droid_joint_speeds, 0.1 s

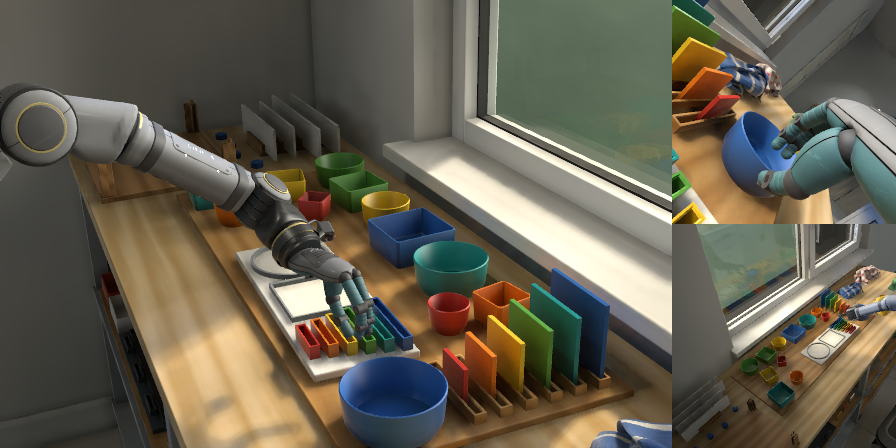R joints -20 57 -9 69 -65 67 120, 625 -36 94, 16 -42 -89, 31 -84 45, 24, tips 13 21 105, 18 57 106, 3 58 105. Torso joints 537. Base. Camera 345 -961 651, 25 88 -39, 96 -29 -4

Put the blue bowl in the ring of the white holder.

[0.06, -0.05, -0.04, 0.13, -0.04, -0.11, 0.04, 0.71, 0.000, 0.000, 0.000, 0.000, 0.000, 0.000, 0.000, 0.000, 0.000, 0.000, 0.000, 0.000, 0.00]
